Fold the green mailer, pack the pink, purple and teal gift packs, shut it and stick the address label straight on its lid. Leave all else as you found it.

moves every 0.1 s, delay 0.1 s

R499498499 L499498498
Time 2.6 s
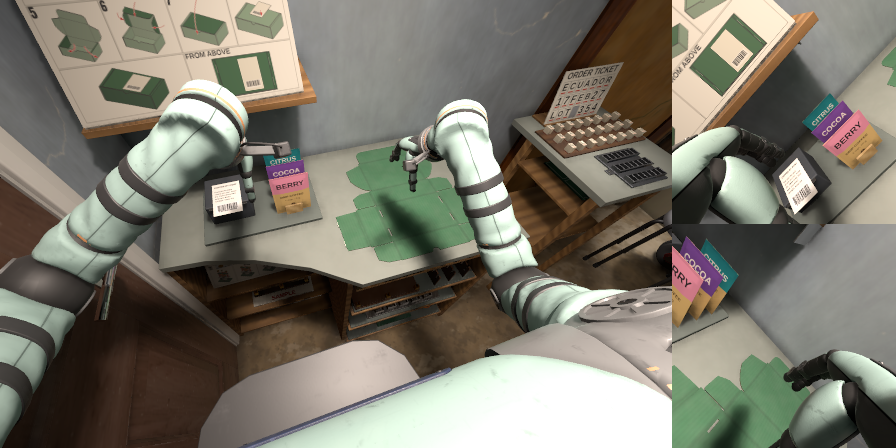C555 R540612363500600500469500595080t513490603i518589604m503590605e580610291 L461591338500600500531500405081t513510603i518411604m503410605e412581279 E482553

B499497500
B498490500
L502499499 B496481500
B494472499
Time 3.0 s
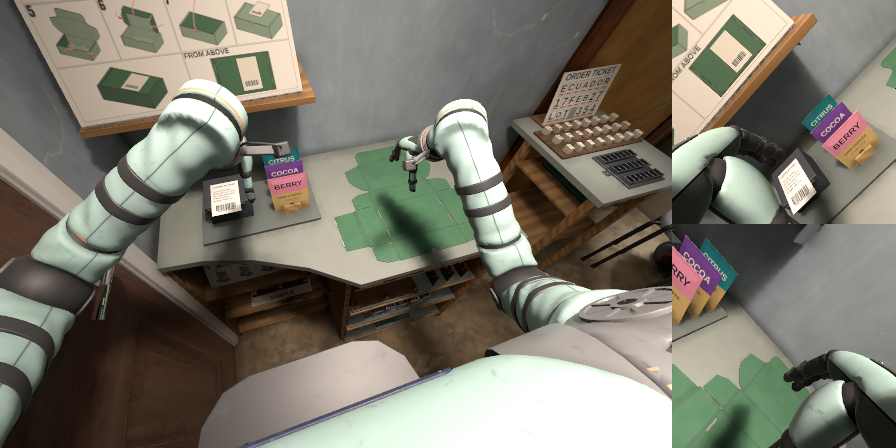C555 R540611363501600500469500595080t513490603i518589604m503590605e581610291 L461591338500600500531500405081t513510603i518411604m503410605e413581279 E482553

B493463499
R506500499 B491455499
B490448499
B489443499
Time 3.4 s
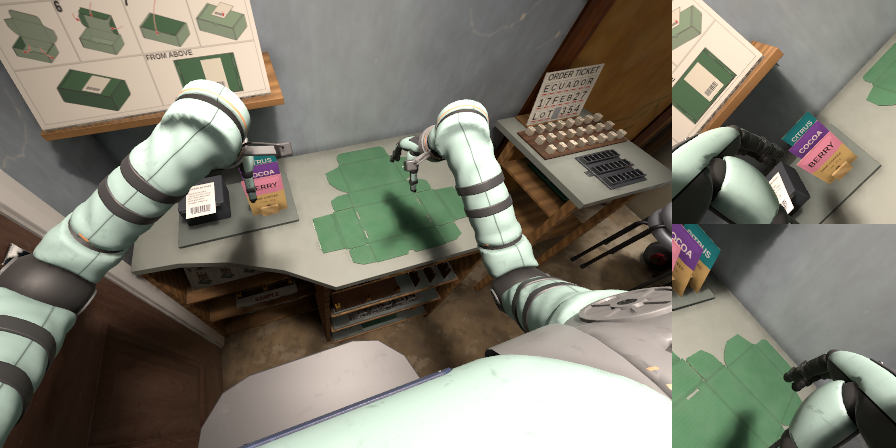C555 R540612363500600500469500595080t513490603i518589604m503590605e578610291 L462592338500600500531500405081t513510603i518411604m503410605e410581279 E482553

B488439499
B487436499
B486434499
B487435499
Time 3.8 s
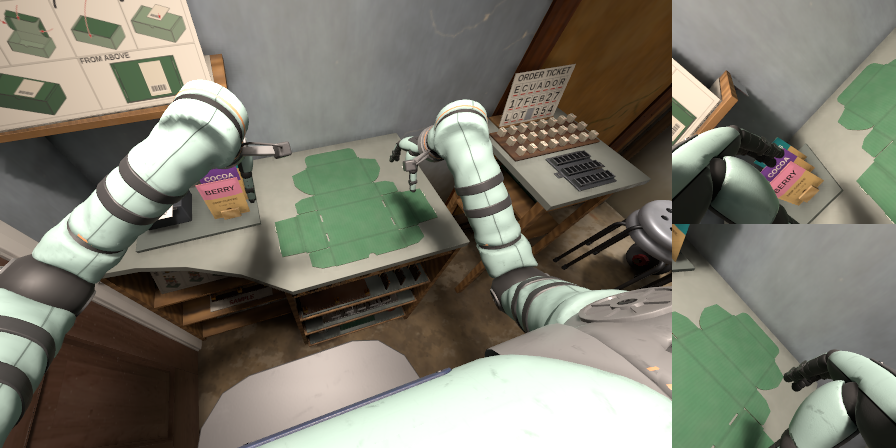C555 R540612363500600500469500595080t513490603i518589604m503590605e577610291 L461592338500600500531500405081t513510603i518411604m503410605e409581279 E482553

B487437499
B488439499
B489443499
B490449499
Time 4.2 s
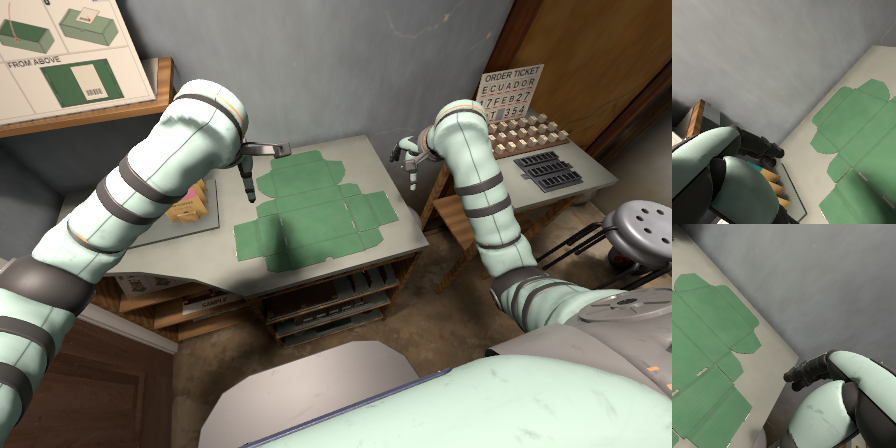C555 R539612363500600500469500595080t513490603i518589604m503590605e576610291 L461591338500600500531500405081t513510603i518411604m503410605e408581279 E482553

B491456499
B492464499
B494473499
B496482500
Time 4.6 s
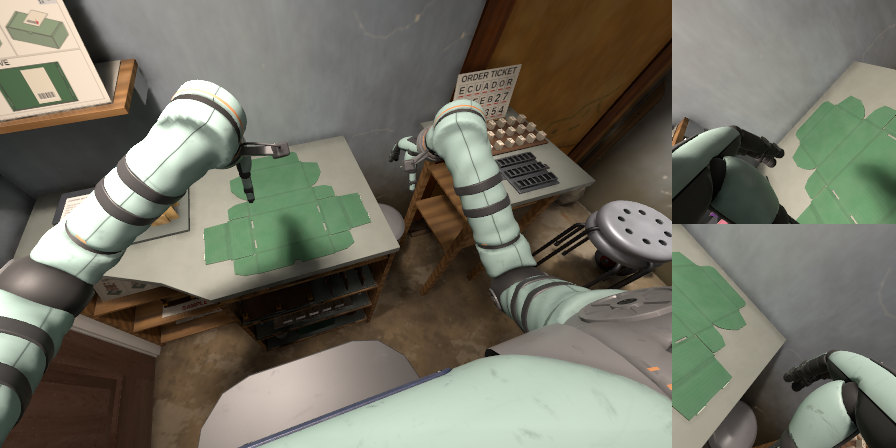C555 R538612363500600500469500595080t513490603i518589604m503590605e576610291 L460591338500600500531500405081t513510603i518411604m503410605e409581278 E482553

B499492500
hold
hold
hold
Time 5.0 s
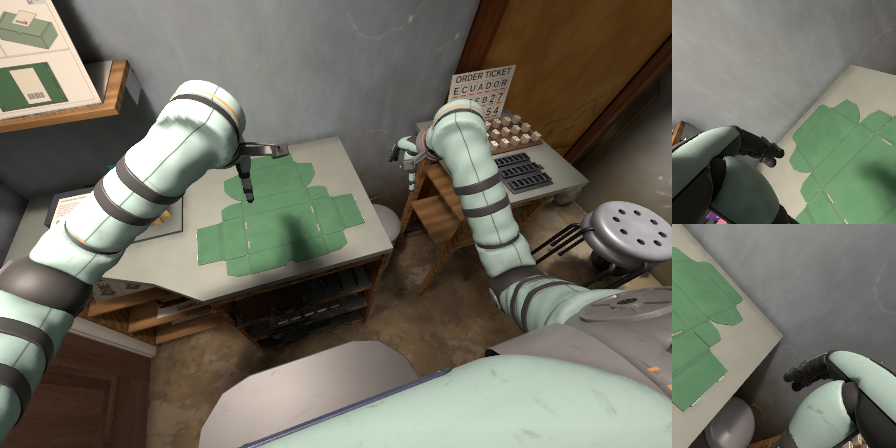C555 R539612363500600500469500595080t513490603i518589604m503590605e579610291 L460592338500600500531500405081t513510603i518411604m503410605e411582279 E482553

hold
hold
hold
hold
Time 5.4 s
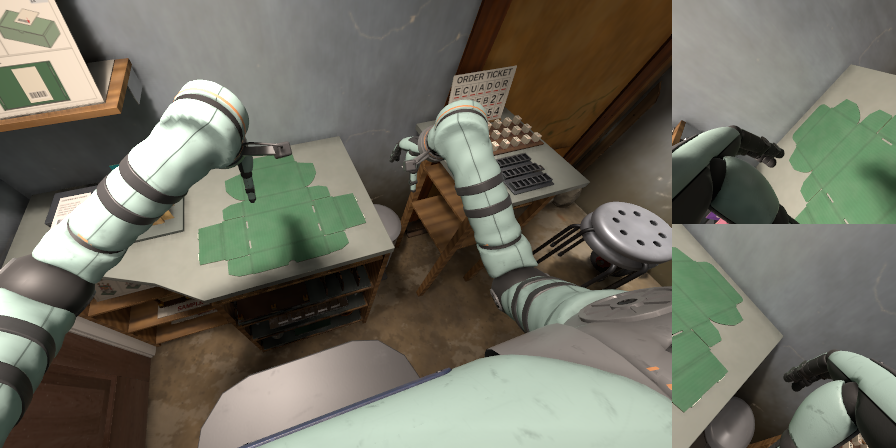C555 R540612363500600500469500595080t513490603i518589604m503590605e580610291 L461591338500600500531500405081t513510603i518411604m503410605e412581279 E482553

hold
hold
hold
R500501498e504500501 L500501498e497498501
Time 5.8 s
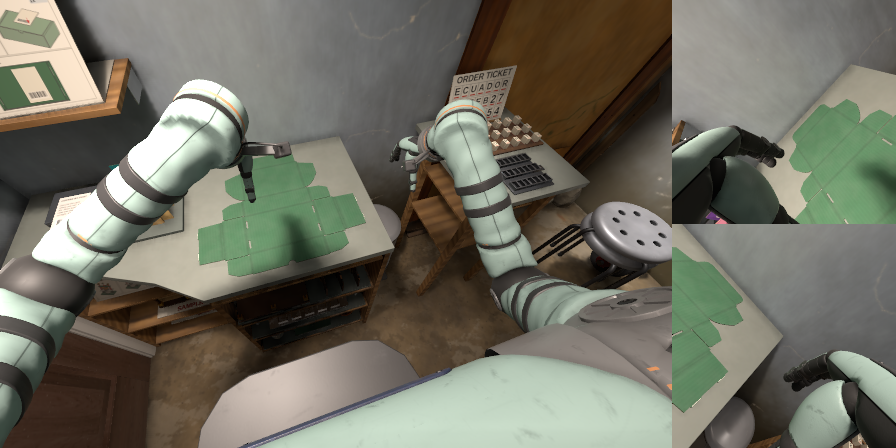C555 R540612363500600500469500595080t513490603i518589604m503590605e580610291 L461591338500600500531500405081t513510603i518411604m503410605e413581279 E482553

R500507499e511503503 L501507499e491496504
R500515499e515508505 L500515499e487499506
R500521499e516513505 L499521499e486503506
R499525500e516514504 L499525500e487504506
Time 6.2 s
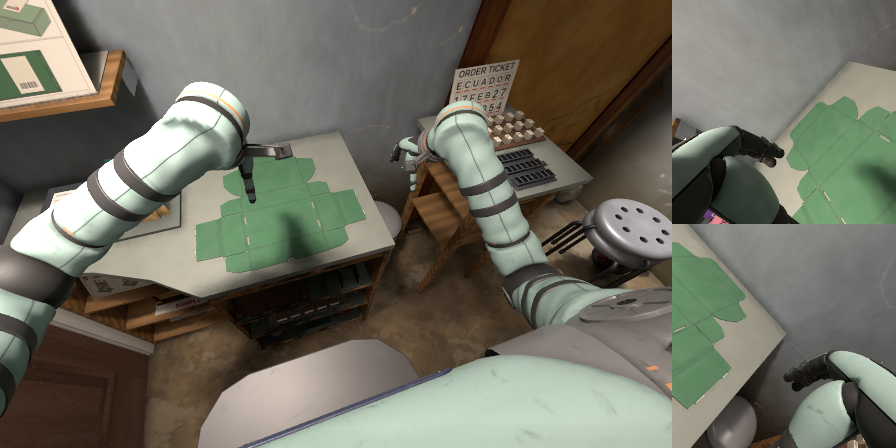C556 R540613362500600500469500595080t513490603i518589604m503590605e584607291 L462592337500600500531500405081t513510603i518411604m503410605e409576279 E482553

R499523499500500500500e514513504 L499523500e489505506
R500519498e512513505 L499519499e492506506
R500517498e511513506 L500517498e493506507
R500518499e511513506 L500518498499500499500e493506507
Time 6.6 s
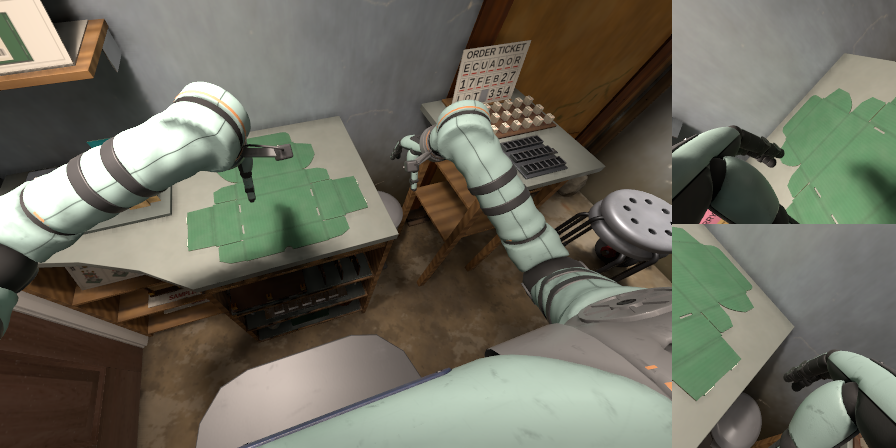C557 R541613358500600500470500595080t513490603i518589604m503590605e592603288 L463593333500600500531500405081t513510603i518411604m503410605e405568278 E482553

R500519499e511511506 L499518498e493506507
R499518499e512510507 L499518498500500500500e493505507
R499517499e512509508 L500517499e494503508
R500516498e514506508 L500516499e494499509
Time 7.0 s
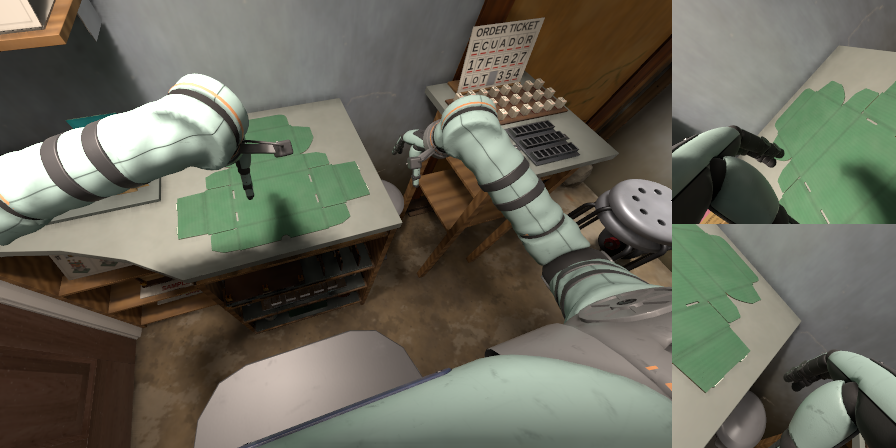C559 R542612354500600500470500595080t513490603i518589604m503590605e599598287 L464592329500600499531499405081t513510603i518411604m503410605e403560278 E482553

R500512498e516501510 L500513498e494495509
R500506499e516494511 L499506498e495489507
R500499499e511489507 L499499498e497487503
R500497498e504493502 Le500493500
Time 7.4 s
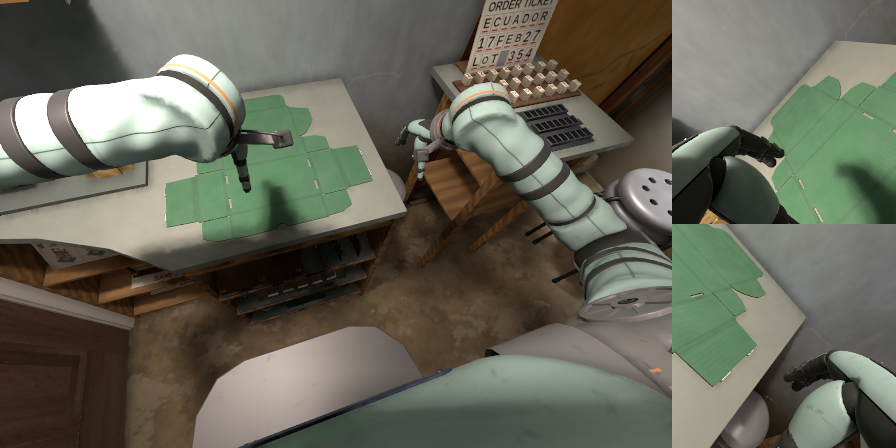C561 R544608350500600500470500595080t513490603i518589604m503590605e607589286 L465588325500600499531500405081t513510603i518411604m503410605e402549277 E482553

Re500498500
L500500498500500500500
hold
E506496
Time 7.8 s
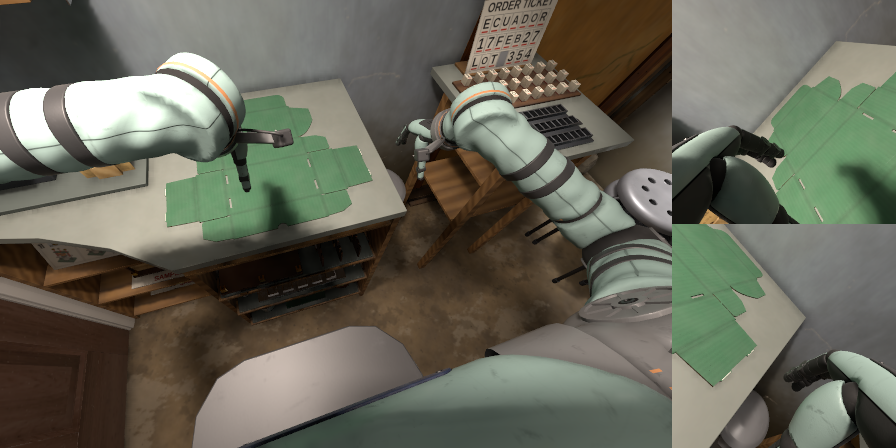C561 R544608350500600500470500595080t513490603i518589604m503590605e609588287 L465588325500600500531500405081t513510603i518411604m503410605e402547278 E482553

E526480
L499499498 E556457
E581438
E588432
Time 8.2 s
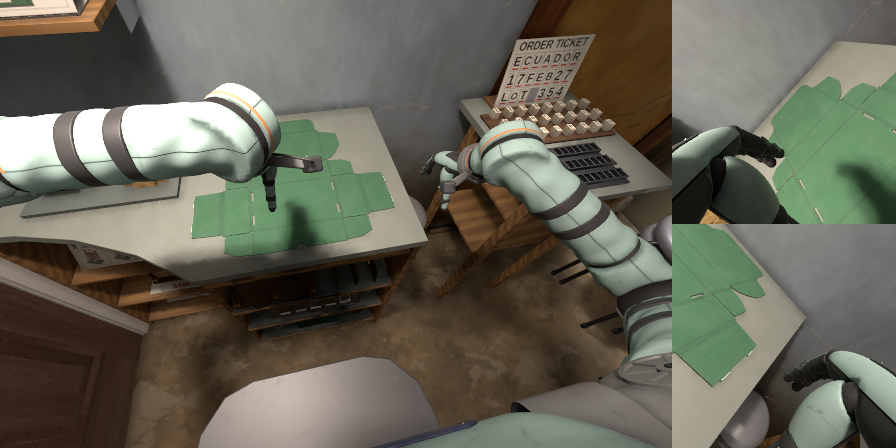C555 R561610341500600500483500599080t513490603i518589604m503590605e616590270 L479590328500600500517500401081t513510603i518411604m503410605e410549289 E491547

E572444
hold
hold
hold
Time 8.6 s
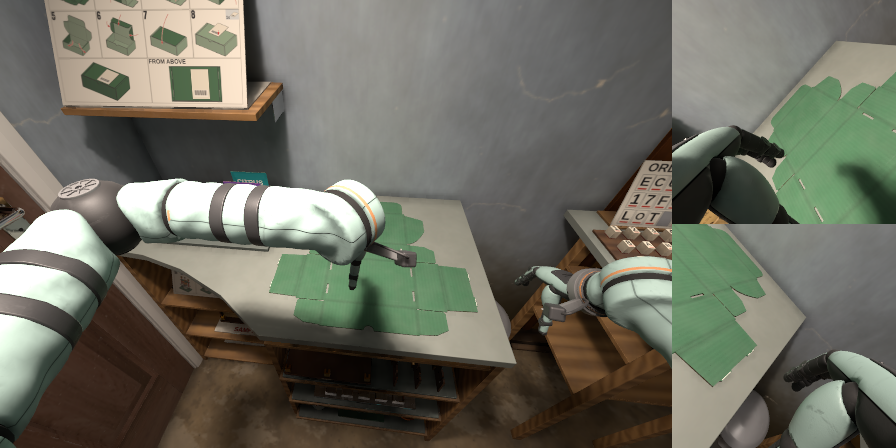C542 R590615317500600500512500599080t513490603i518589604m503590605e623595233 L508595327500600500488500401081t513510603i518411604m503410605e431554310 E507534

hold
hold
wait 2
R493495508499500500500t500504501i500496501m500496500 L491501508499500500500t500496501i500504501m500504500
R487491518498500500500t500510501i500490501m500490500 L482503518498500500500t500490501i500510501m500510500
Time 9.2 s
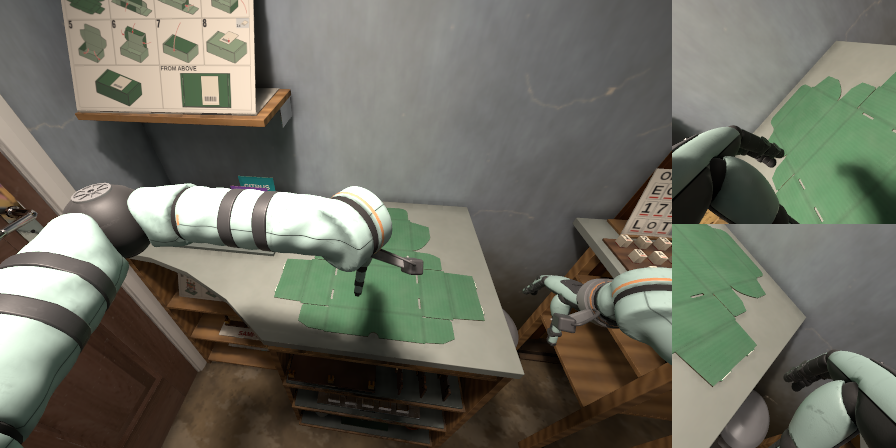C542 R591615316500600500513500599080t513490603i518589604m503590605e623595231 L509595327500600500487500401081t513510603i518411604m503410605e432554311 E508534

R478487529496500501500t500511501i500488501m500488500 L471505530496500500500t500489501i500512501m500512500
R472483539494500501500t500513500i500488500m500488500 L462507539495500501500t500487500i500512500m500512500
R469480544494500501500t500511500i500489500m500488500 L458507543494501501500t500489500i500511500m500512500
R469480543494500501500t500501500i500501500m500499500e470486557 L458508543494501500500t500499500i500499500m500501500
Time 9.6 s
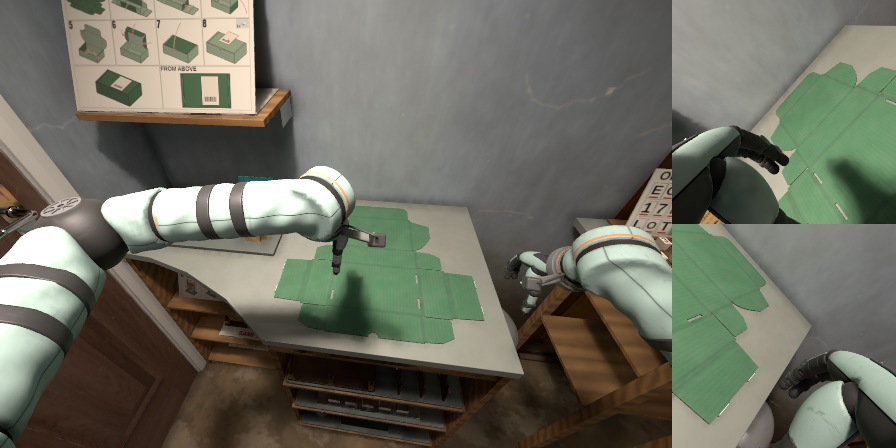C542 R583611328499600493513507599063t513501605i518576606m503578605e618592250 L498597339499600494487494401063t513499605i518424606m503423605e421558308 E508534

R472486540495500501500t500510500i500494500m500496500e467488549 L461509542495500500500t500490500i500506500m500504500
R477495537496500500500t500503500i500498500e468491539 L465513539496500501500t500497500i500502500
R487515530497500500500m500495500 L476526532497500501500m500505500
R496535522t500504500i500498500m500498500 L487540525t500496500i500502500m500502500
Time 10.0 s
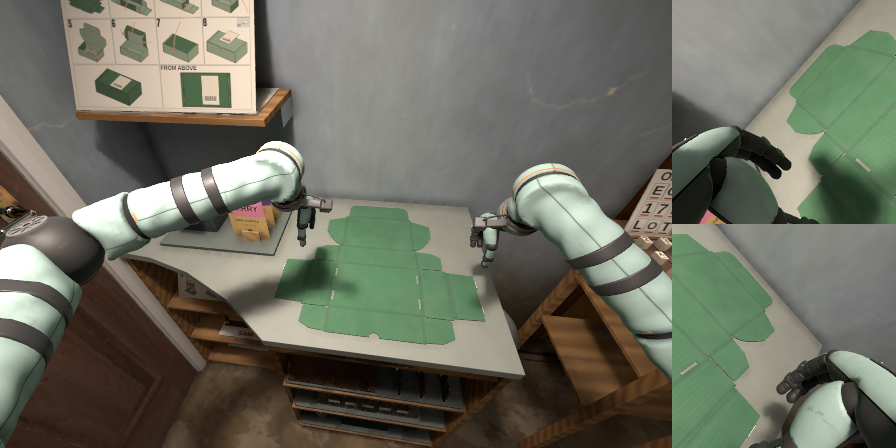C542 R571605346498599484513516598048t513510605i518570606m503572605e605586271 L481602358498599484486484402048t513490605i518430606m504429605e413562304 E508534

R502546517t501517498i500490499m500494499 L496549521t501483498i500510499m500506499
R505549514t500502500i500498500m500498500 L501551517t500498500i500502500m500502500
R505540511t500496500 L502542512t500504500
R503527507i500504500 L502529507i500496500
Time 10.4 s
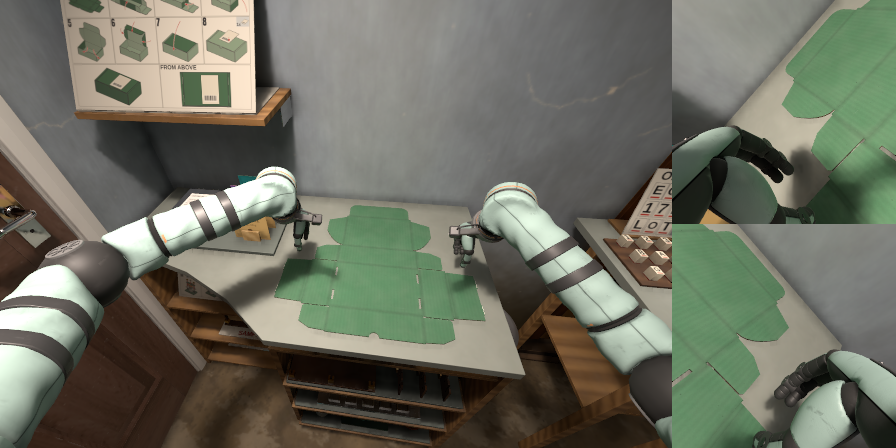C542 R570623355498598482513518597033t513519604i518564605m504567605e597591273 L477623368498598482487482402033t513481604i518436605m504434605e418573304 E508534

R501513502 L501514502
L501503499
hold
R501499498 L501498499500500500500
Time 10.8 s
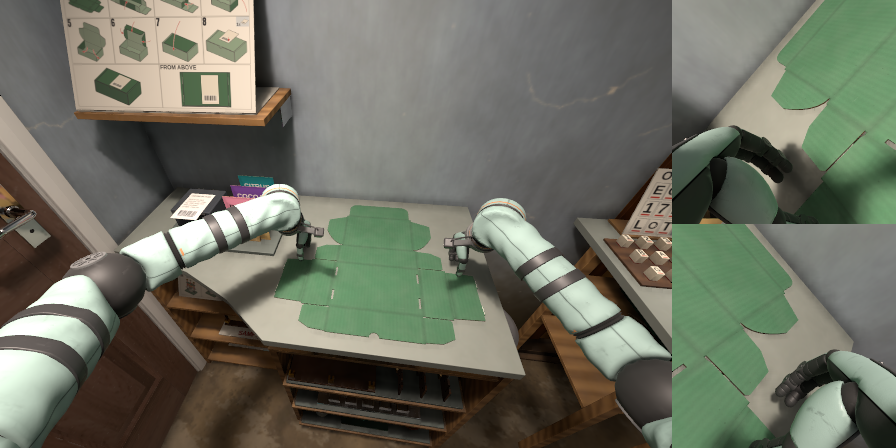C542 R571631357498598483513517598044t513511605i518567605m504567605e595593273 L477631370498599483487483402044t513489605i518433605m504433605e421577303 E508534

hold
hold
hold
hold
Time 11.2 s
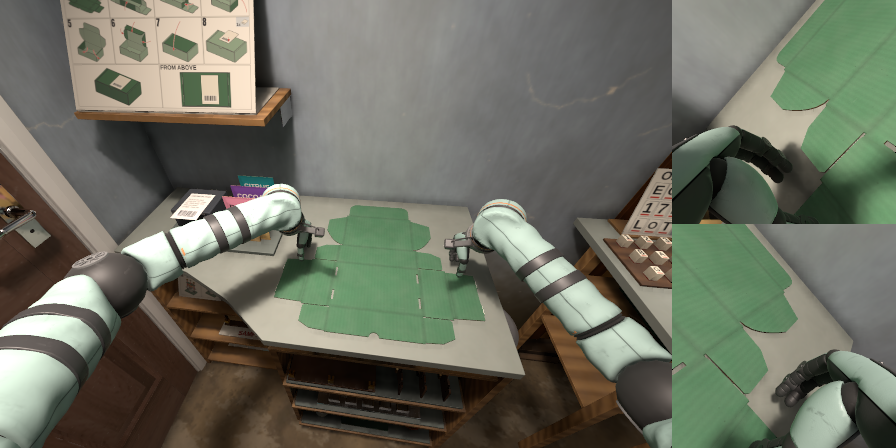C542 R571631357498599483513517598044t513511605i518568605m504567605e596593273 L477631371498599483487483402044t513489605i518432605m504433605e421577303 E508534

R499497498 L499497498
R499496498 L500497497
L500497498
hold
hold
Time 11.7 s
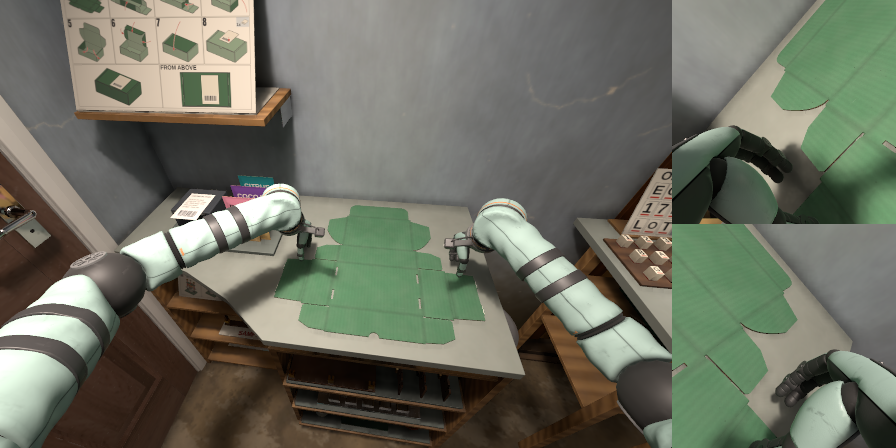C542 R571631357498599483513517598044t513511605i518568605m504567605e596593273 L477631370498599483487483402044t513489605i518432605m504433605e421577303 E508534

R500505499 L500505498
R500512499 L500512498
R500514499 L499514498
R500513499 L499514499
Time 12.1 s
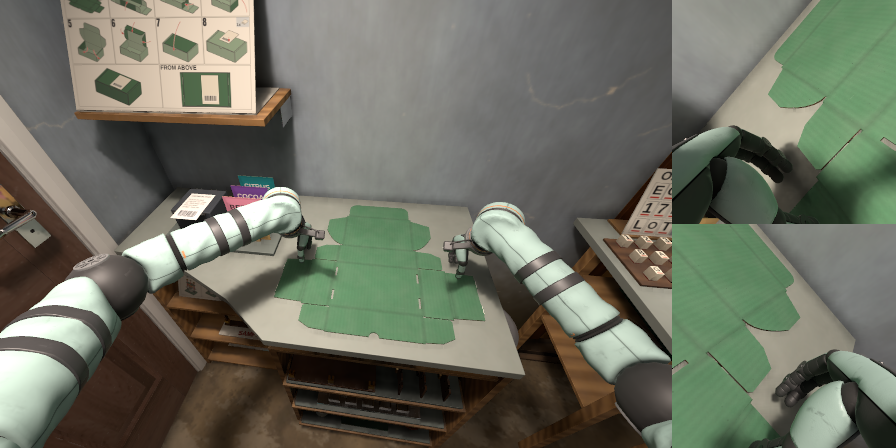C542 R571634357498599483513517598044t513511605i518568605m504567605e595594272 L477634370498599483486483402044t513489605i518432605m504433605e421578303 E508534

R500510499 L500510499
R499506498 L500505498
hold
hold
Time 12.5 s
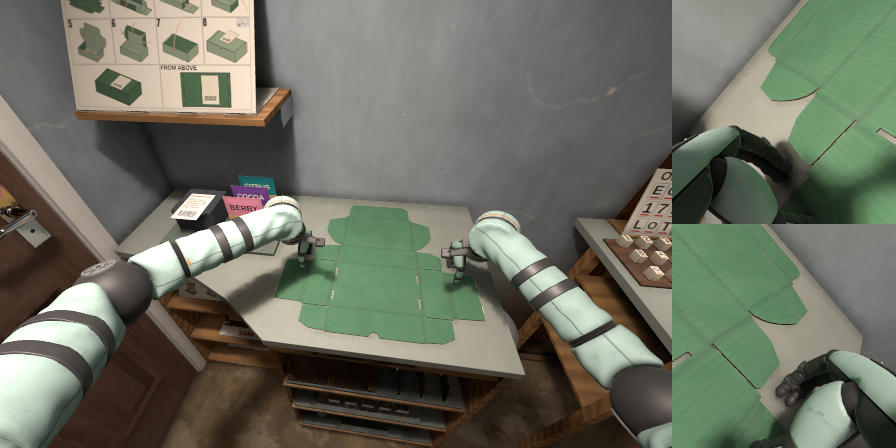C542 R571638358498599483513517598044t513511605i518567605m504567605e594595272 L477638370498599484486483402044t513489605i518432605m504433605e422580303 E508534

R500503499
hold
Rm500501500 Lm500499500
R498501497 L501501497
R496501495 L503500495
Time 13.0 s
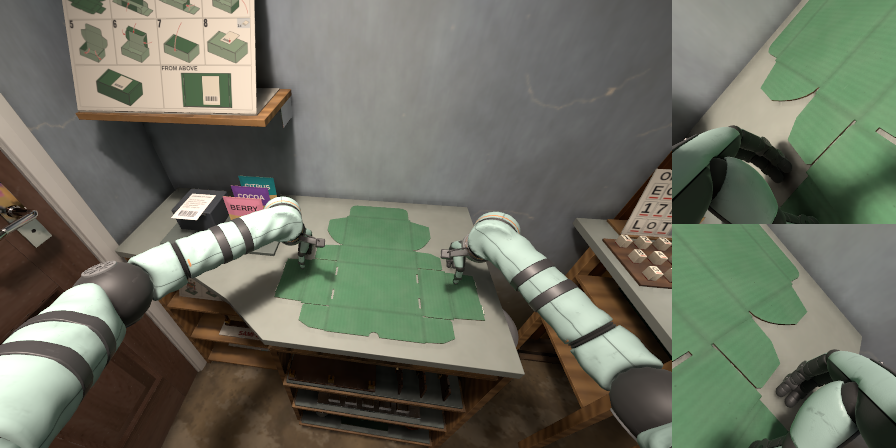C542 R571638358498599484513516598044t513511605i517568605m504567605e594595272 L477638371498599484487484402044t513489605i517432605m504433605e422581303 E508534

R493500492 L504500490
R490500487 L504499485i501501501
R490500481i501498501 L501499480
R491500476 L497500475i501502500
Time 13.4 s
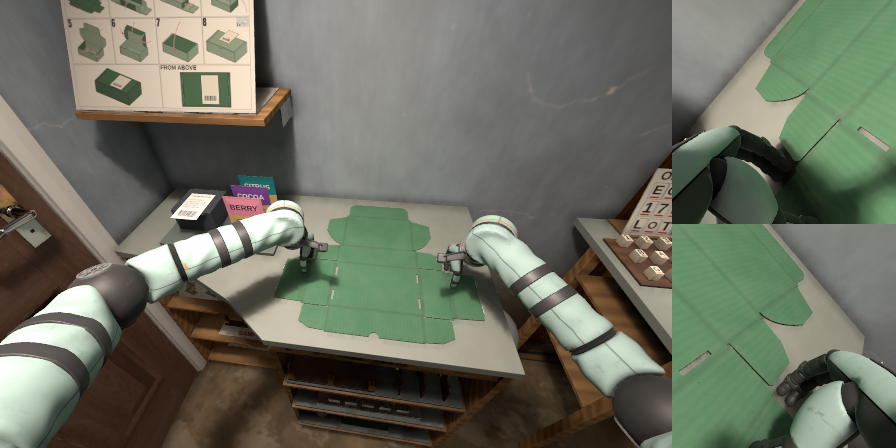C542 R568638354498599484513516598045t513511605i517569605m504568605e595597270 L479638366498599484487484402045t513489605i518431606m504432605e421581302 E508534

R491500473 L494500472i501503500
R491501470i501496500 L493500470
R491501470 L493500470
R491501470i501496500 L493500470i500502500
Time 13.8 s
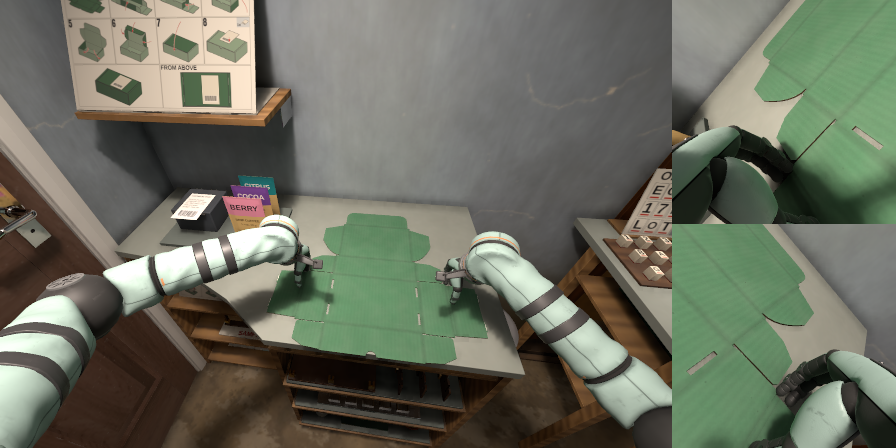C542 R565638342498599484514516598045t513511605i517569606m504568605e599601263 L476638354498599484487484402045t513489605i518432606m504432605e413582298 E508534

R492500470 L493500470
R492500470i501498500 L493500470
R491500470i501499499 L493500470
R492500471 L493500471i501501499
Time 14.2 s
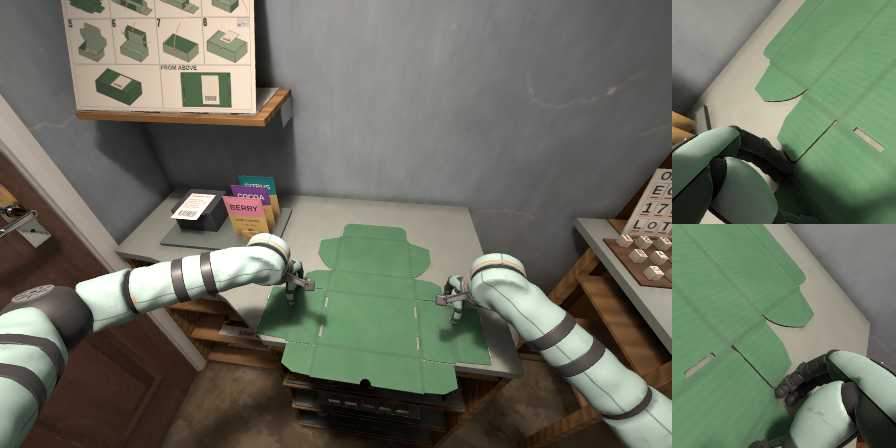C542 R561638330498599484514516598044t513511605i518566606m504568605e602605256 L473638342498599484487484402044t513489605i518433606m504432605e405582294 E508534

R494500477 L494500477i501500499
R496498484i501500500 L496499484499501500500
R497491490504499501500i501501500 L499494493499506499500
R497482493510497500500 L502488499498512497500t500503500i500496500m500498500
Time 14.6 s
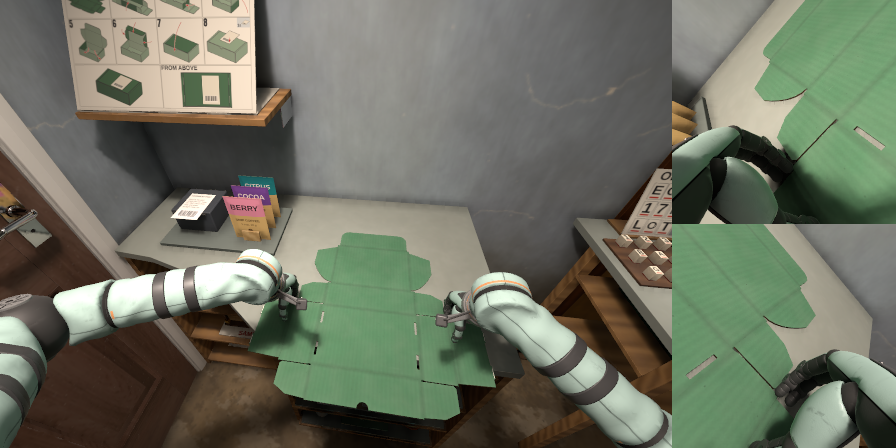C542 R559637322498599485513516598044t513511605i519566605m504568605e604607250 L471638334498599484485483403044t513489605i518433605m504432605e400582290 E508534

R492479485517495500500i499501500 L508484503498521495500t500508500i499490501m500492500
R484480472523494500500 L515484505498528494500t500513500i499486501m500487500
R477487460526493500500 L522489507498531493500
R472494453527493500500e504512447 L528496508498532492500
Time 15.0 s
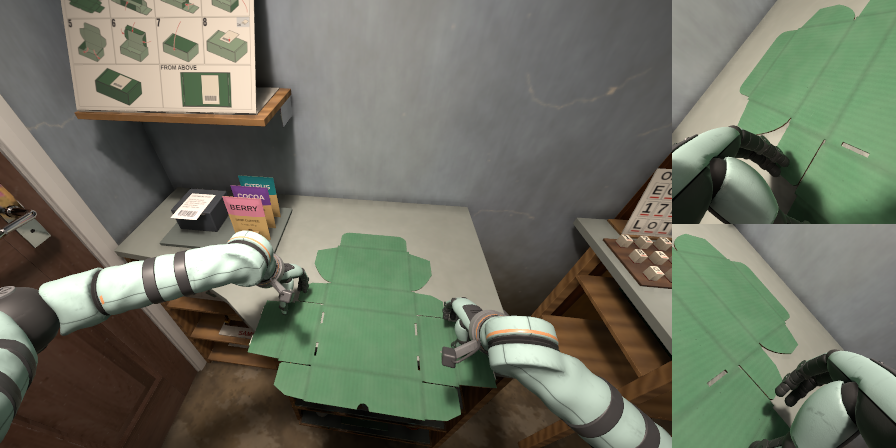C542 R554629314498599514505487599044t513511605i518567605m504568605e608609240 L476632336499598481451483414064t513499605i518422606m503422605e398579291 E508534

R469499450529494500500e501509443 L530499508499532492500
R469500450530494500500e499505442 L530500508499531492500
R467499451526491500500e498501451 L531500509499532493500
R464500456521488500500e498500466 L531500508499532493500
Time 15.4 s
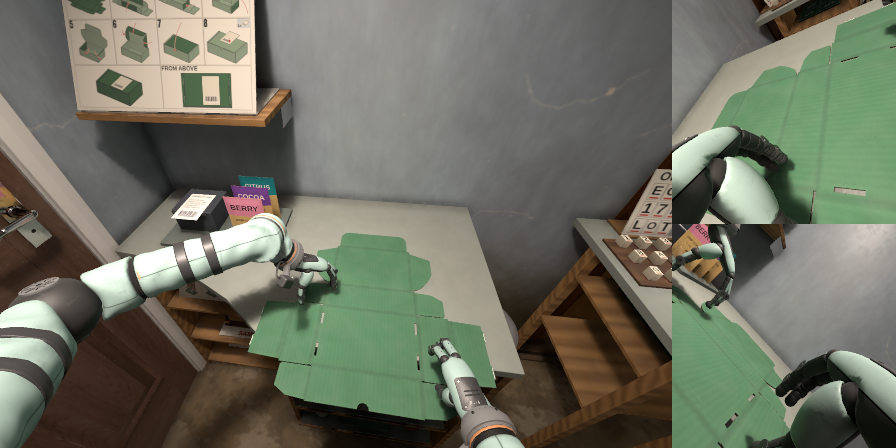C542 R541628294495584553496446584044t513511605i518567605m504568605e608614216 L490632340501598478415489448071t513503605i518419606m504419605e407581296 E508534

R458503466516484502500e498501488 L531500508498532493500
R455507478511480502500 L530502508498532493500
R458514488507480502500 L528505506499531492500
R465519496505483502500 L524509503499527493500
